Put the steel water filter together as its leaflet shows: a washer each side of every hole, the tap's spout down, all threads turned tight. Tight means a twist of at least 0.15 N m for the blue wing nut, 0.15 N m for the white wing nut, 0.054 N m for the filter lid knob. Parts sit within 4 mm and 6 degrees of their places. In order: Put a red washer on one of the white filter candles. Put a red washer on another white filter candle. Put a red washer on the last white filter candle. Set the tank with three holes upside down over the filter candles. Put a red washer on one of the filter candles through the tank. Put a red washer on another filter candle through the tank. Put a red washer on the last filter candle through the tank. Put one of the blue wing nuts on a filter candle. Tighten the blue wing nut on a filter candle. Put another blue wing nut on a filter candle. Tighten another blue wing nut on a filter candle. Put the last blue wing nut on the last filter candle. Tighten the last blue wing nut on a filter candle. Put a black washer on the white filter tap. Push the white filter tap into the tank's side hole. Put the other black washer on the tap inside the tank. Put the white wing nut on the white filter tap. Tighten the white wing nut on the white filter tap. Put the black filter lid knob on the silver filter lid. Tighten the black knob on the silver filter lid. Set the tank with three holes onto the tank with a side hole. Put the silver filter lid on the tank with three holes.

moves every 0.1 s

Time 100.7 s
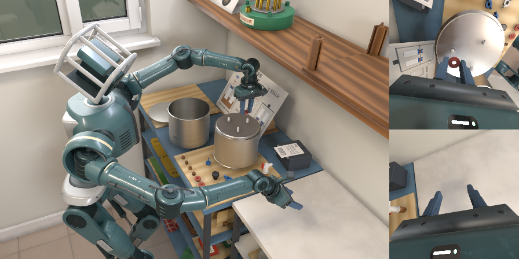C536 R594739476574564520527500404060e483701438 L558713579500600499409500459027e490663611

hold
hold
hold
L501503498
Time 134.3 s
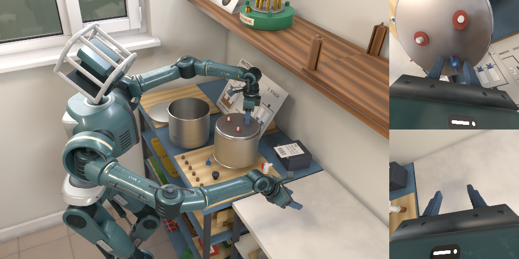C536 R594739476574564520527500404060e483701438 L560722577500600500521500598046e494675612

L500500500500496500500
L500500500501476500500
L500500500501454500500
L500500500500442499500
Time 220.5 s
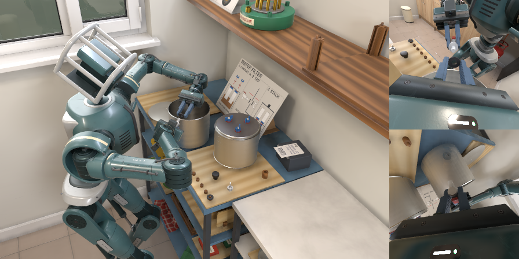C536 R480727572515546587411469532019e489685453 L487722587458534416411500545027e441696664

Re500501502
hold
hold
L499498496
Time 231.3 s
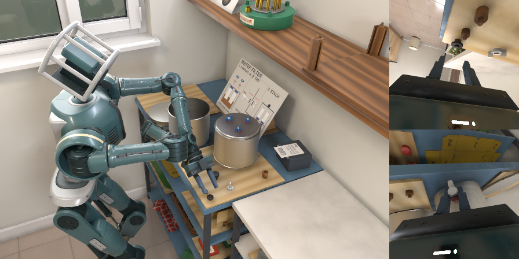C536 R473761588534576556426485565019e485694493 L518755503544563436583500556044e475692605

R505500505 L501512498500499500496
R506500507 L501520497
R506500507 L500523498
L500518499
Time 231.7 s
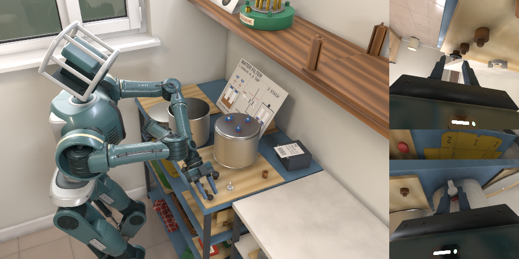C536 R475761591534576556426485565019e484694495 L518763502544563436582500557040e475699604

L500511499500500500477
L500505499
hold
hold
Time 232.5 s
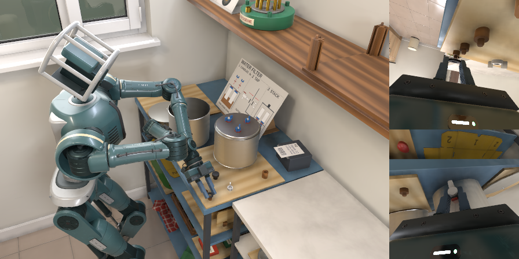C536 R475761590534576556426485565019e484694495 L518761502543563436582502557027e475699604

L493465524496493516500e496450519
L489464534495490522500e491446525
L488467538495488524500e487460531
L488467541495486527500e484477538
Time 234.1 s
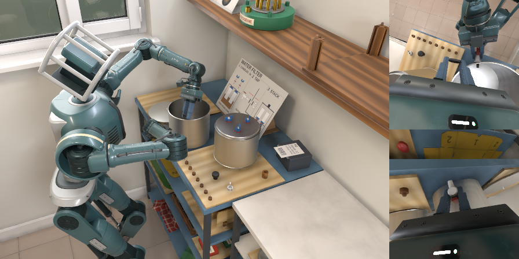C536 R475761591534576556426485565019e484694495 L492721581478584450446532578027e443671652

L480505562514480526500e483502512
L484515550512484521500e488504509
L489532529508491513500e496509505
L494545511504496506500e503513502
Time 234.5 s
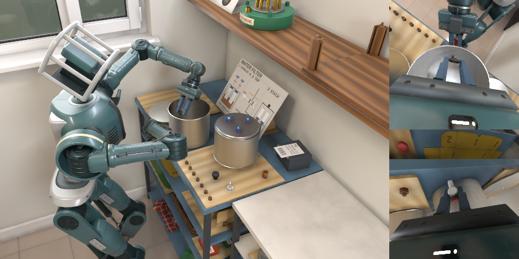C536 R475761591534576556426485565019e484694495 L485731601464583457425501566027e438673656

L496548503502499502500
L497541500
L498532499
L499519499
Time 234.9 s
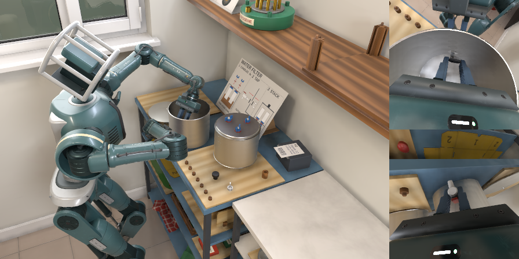C536 R475761590534576556426485565019e484694495 L484746601463583458424500565027e440679656

L500508500
hold
hold
L500501500
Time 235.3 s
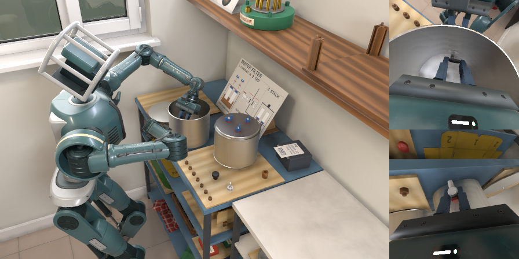C536 R475761591534576556426485565019e484694495 L484747601463583458424500565027e440680656

L500505500
L500510499499500501500
L500517499498500501500
L500523498498500501500
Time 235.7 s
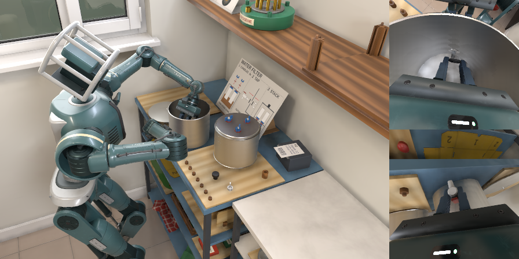C536 R475761590534576556426485565019e484694495 L484753600462582456424500565027e441682656

L499525497498500502500e509508495
L498522496498500502500
L497513495
L495505494
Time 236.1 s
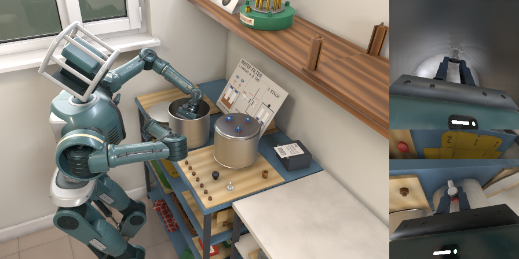C536 R475761591534576556426485565019e484694495 L484760598461580454424500565027e444685654

L495500494
L496499496
hold
hold
hold
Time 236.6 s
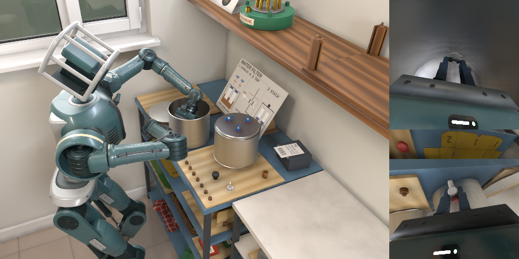C536 R475761591534576556426485565019e484694495 L482760597461580455424500565027e443685655

L499500498
L498500497500500500510
hold
hold
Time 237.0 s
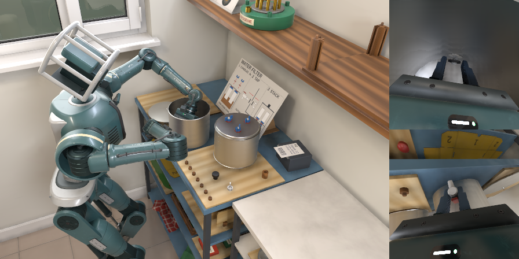C536 R475761590534576556426485565019e484694495 L482760596461580455424500565037e443685655

hold
L500499500
L500494500
L501487501500500500506
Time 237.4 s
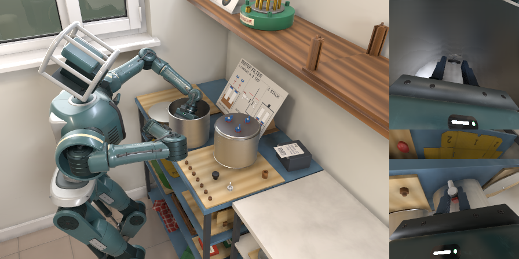C536 R475761590534576556426485565019e484694495 L482760596461580455424500565037e443685655

L504475504
L507465508500500500510
L509456510e494483501
L509451509e494481500
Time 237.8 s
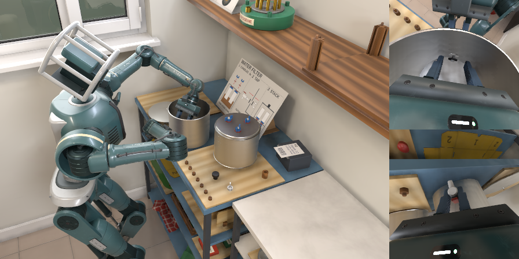C536 R475761591534576556426485565019e484694495 L484746599461580455424500565050e440680656

L509447504500500499500e496480498
L510447496499501496500
L517457478499504488500
L526470461499506480503
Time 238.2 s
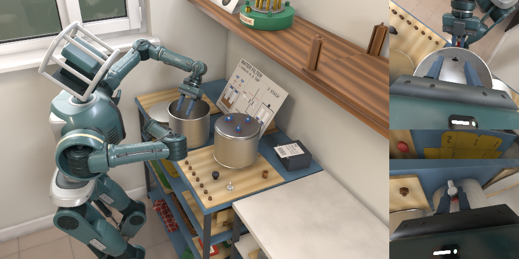C536 R475761591534576556426485565019e484694495 L489725597467583455426507567050e440672654

L531479452500508476500e515482483
L532481450501508475500e517481479
L533485450502509474500e519482476
L534489449503509474500e520484473
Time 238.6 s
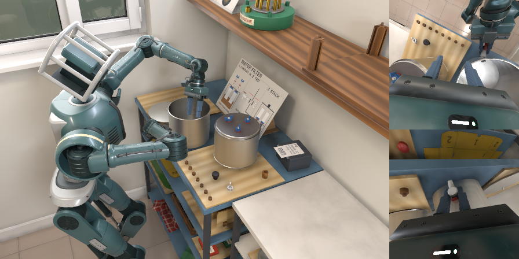C536 R475761591534576556426485565019e484694495 L500717579489590458438527574053e447665646

L534493448504509475500e522484469
L534497448505509475500e522485465
L534503449507509474500
L533510450509509474503
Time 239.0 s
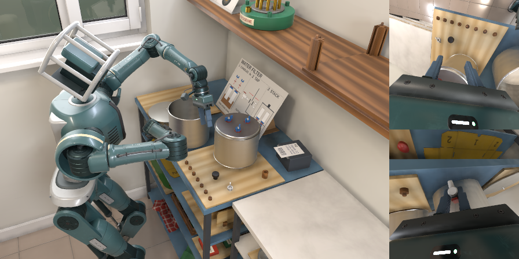C536 R475761591534576556426485565019e484694495 L515715555521591465465540585053e456659631

L532519452510509474500
L531527456512509475500
L528535460513509476500e517494444
L525540463514508476500e516499439
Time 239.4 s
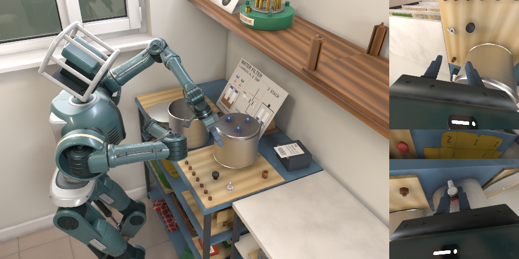C536 R475761591534576556426485565019e484694495 L527723538545585474487535593056e464655610

L522544468515507477500
L521546470515507479503e519530446
L521547471516506480500e521551457
L519546474516504481500e519563466
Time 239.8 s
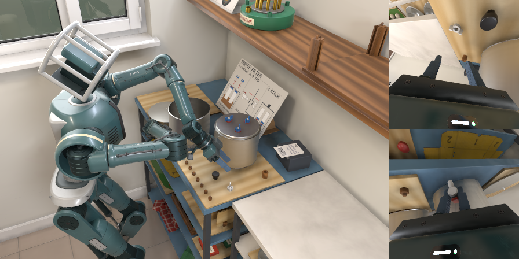C536 R475761590534576556426485565019e484694495 L536741524568572486505515599059e472666588

L512537482511503486500e513556479
L506527492505501493500e507540492
L502515499502500497500e503521499
hold
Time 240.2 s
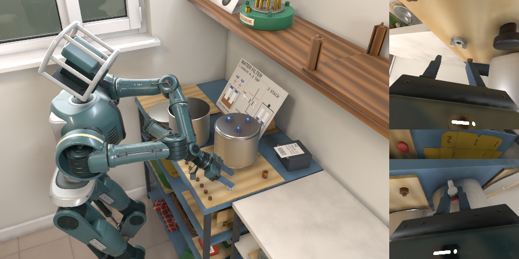C536 R475761591534576556426485565019e484694495 L541756518578562492510500600059e475684583

hold
hold
L501501501
hold
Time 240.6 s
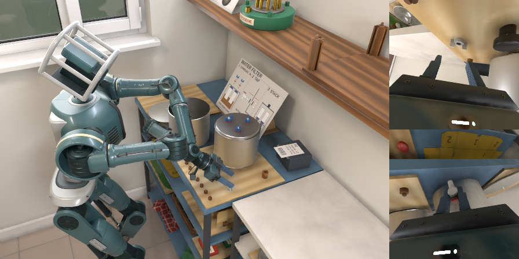C536 R475761591534576556426485565019e484694495 L541756518579561492510500600059e475684583

L500504501500500500497
L499510501500499500500
L499517501500498500495
L498522501
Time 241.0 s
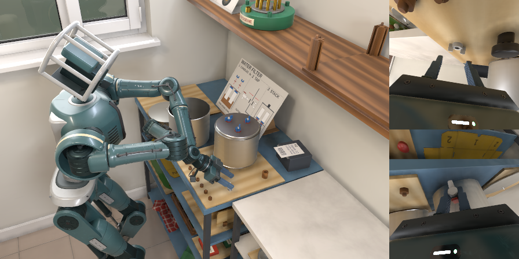C536 R475761591534576556426485565019e484694495 L541760518579561494508500600054e476687582

L499521501
L500516501
L500508500500500500473
L499503499
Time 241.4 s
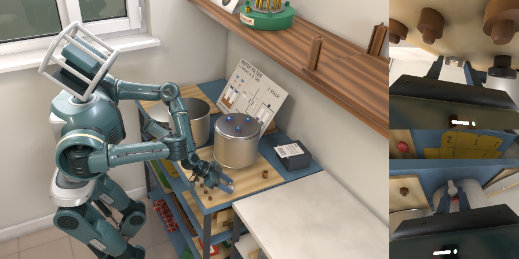C536 R475761590534576556426485565019e484694495 L540766518579561494508500600045e476691581

hold
L500500500
L500496500
L500489500
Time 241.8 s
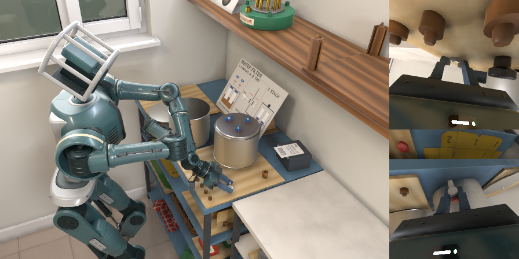C536 R475761591534576556426485565019e484694495 L540766518579561494508500600039e476691581

L498478506497499503500
L492468516493498508500
L486461526489497513500
L480461533485495517500
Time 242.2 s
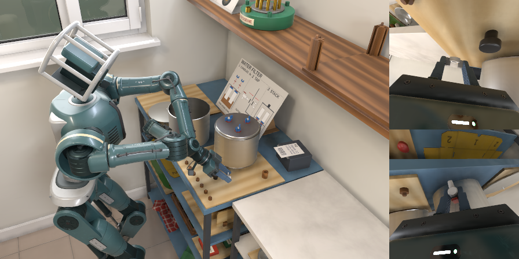C536 R475761590534576556426485565019e484694495 L537754524572568490505509599039e476680592

L477461538484494520500
L476462539484493522500
L476462539485493523500
L475463541486492523500
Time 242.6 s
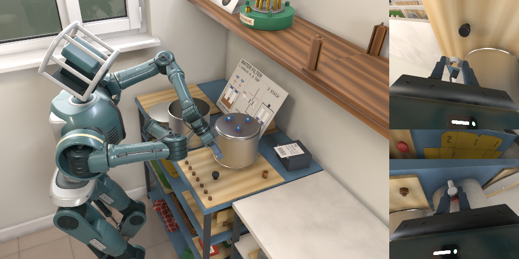C536 R475761591534576556426485565019e484694495 L527738540551583478490531595039e469670617

L474465543487491524500
L473469544488490525500
L471473547490490527500
L469479550491490528500
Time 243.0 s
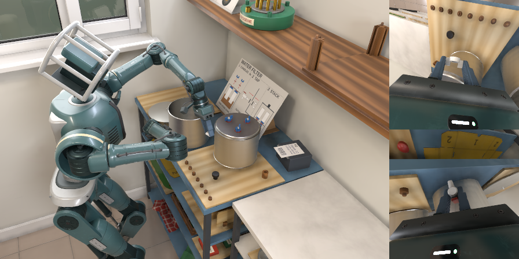C536 R475761591534576556426485565019e484694495 L516724558524592468465539585039e458669636

L468485552492490528500
L467493554494490528500e475508529
L467499554496490528500
L467504554497490527500
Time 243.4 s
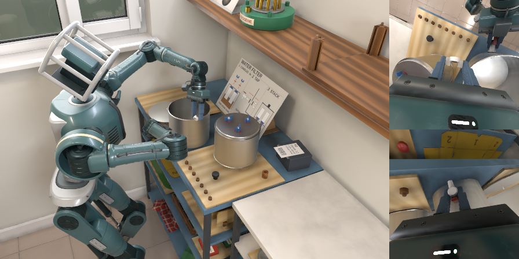C536 R475761591534576556426485565019e484694495 L504720577497592461443530576039e447673649

L466507555498491527500
L467508556500491527500
L472517545501493523500e487509511
L482533527501496515500
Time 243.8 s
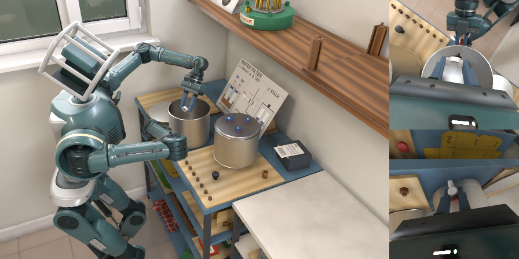C536 R475761591534576556426485565019e484694495 L490723601467584456425505566039e439678656

L490544511501499507500
L495548503
L497542499
L498533499
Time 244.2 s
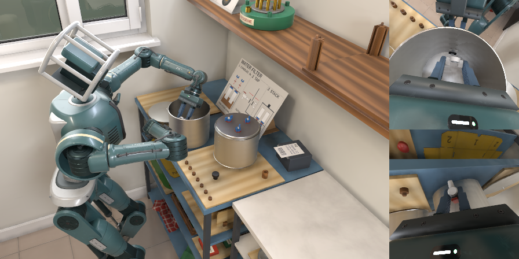C536 R475761591534576556426485565019e484694495 L487742603462582456425500566039e440685657

L499521499
hold
hold
L500500500
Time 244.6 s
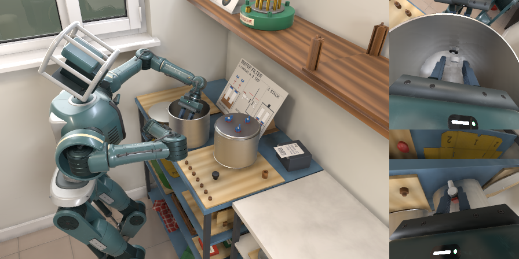C536 R475761591534576556426485565019e484694495 L487747603463582457424500566039e440687657

hold
hold
L500504499500500501500
L499510498499500501500
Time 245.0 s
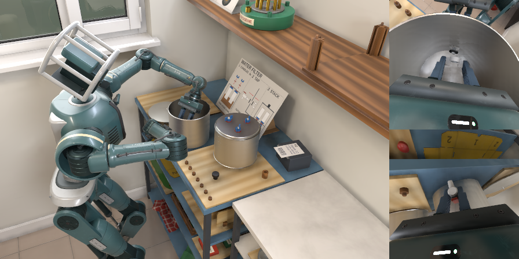C536 R475761591534576556426485565019e484694495 L487748603462582457424500566039e440687657

L498518497499500501500
L497523496498500502500e505506497
L496524495498500502500
L496521494498500501500
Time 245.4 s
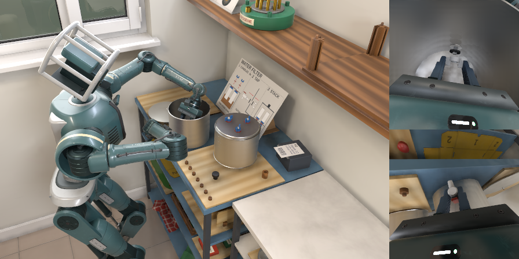C536 R475761591534576556426485565019e484694495 L486756601460580455424500566039e442690656

L494513493
L494504493
L495500494
L497500496
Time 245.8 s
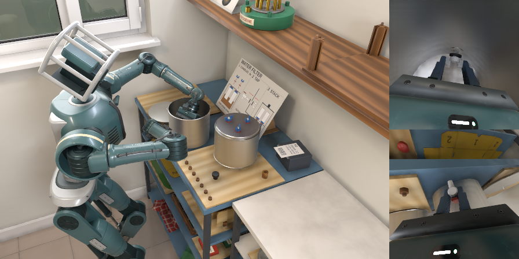C536 R475761591534576556426485565019e484694495 L484760599460579454424500566039e442691656

hold
hold
hold
hold
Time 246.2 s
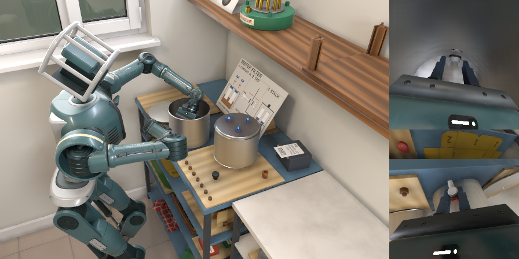C536 R475761591534576556426485565019e484694495 L483760598460579454424500566039e442691656

L498500498
L497500496500500501512
L497500497
hold
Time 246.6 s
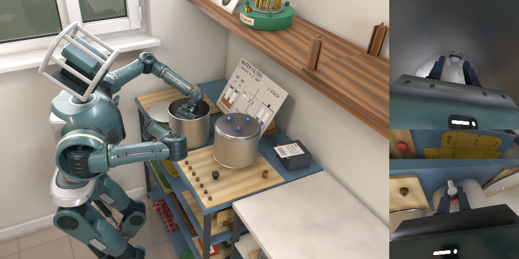C536 R475761590534576556426485565019e484694495 L482760597459579454425499566049e442691656

hold
L500499500
L501497501
L502494502
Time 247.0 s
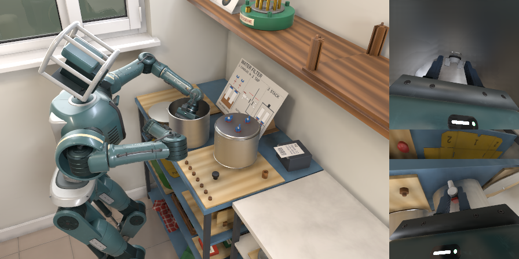C536 R475761591534576556426485565019e484694495 L482759597459579454425499566051e442691656

L504491504502500498500
L505489505504500497500
L505491505504500496500
L504496504504500496500
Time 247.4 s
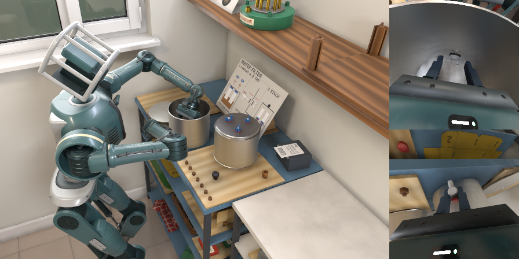C536 R475761591534576556426485565019e484694495 L484755599462582457424500566051e441689657

hold
hold
hold
L500500500500500500460
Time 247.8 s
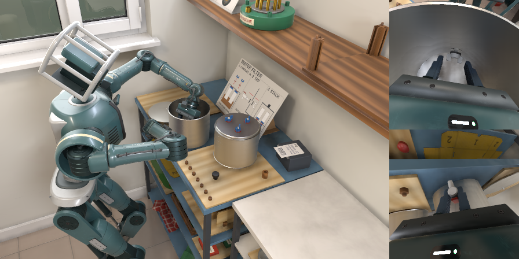C536 R475761591534576556426485565019e484694495 L485755600464584459424500565051e441688657

L500500500500500500460
L500500500500500500460
L500500500500500500460
hold
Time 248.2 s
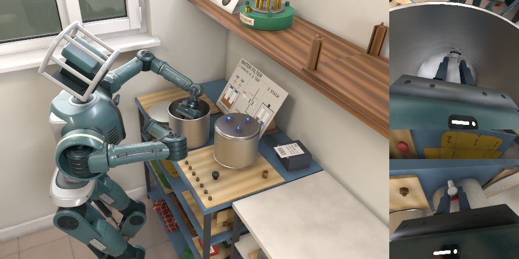C536 R475761591534576556426485565019e484694495 L485755600464584459424500565023e441688657

hold
hold
hold
L496502502
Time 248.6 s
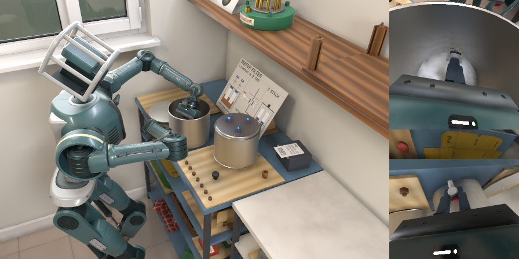C536 R475761591534576556426485565019e484694495 L485755600464584459424500565000e441688657

L490505507
L488510510
L490515509
L495518504
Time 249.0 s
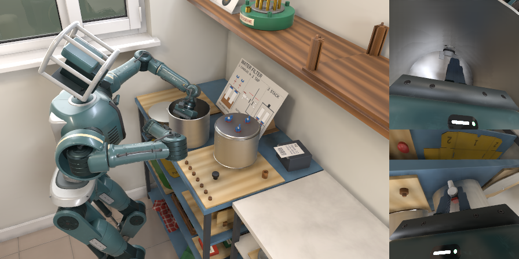C536 R475761590534576556426485565019e484694495 L481759603465584459424500565000e437690659

L500520499
R501499501 L506518494e513503492
L511512490
L515505487
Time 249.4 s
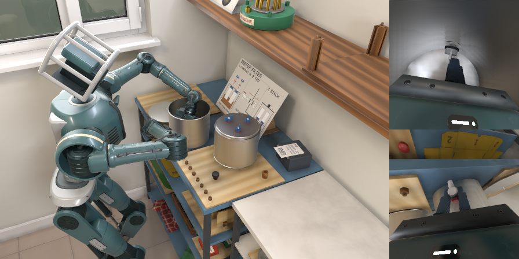C536 R475761590534576556426485566019e484694495 L482765601464584459424500565000e441692657

L516498486
L514491488
L510485491
L504482495
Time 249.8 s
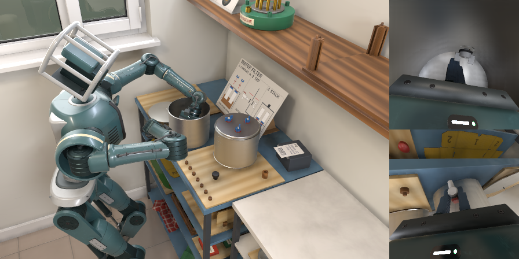C536 R475760590535576556426485566019e484694495 L488763596464584459424500565000e446691653

L498481500
L493482504
L488485508
L484493511
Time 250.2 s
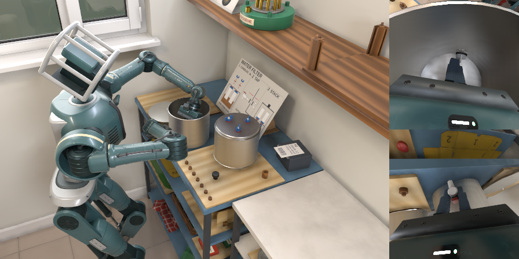C536 R475760591534575556426485565019e484694495 L487757597465584459424500565000e442689656

L484501513
L485508512
L488514510
L494518505
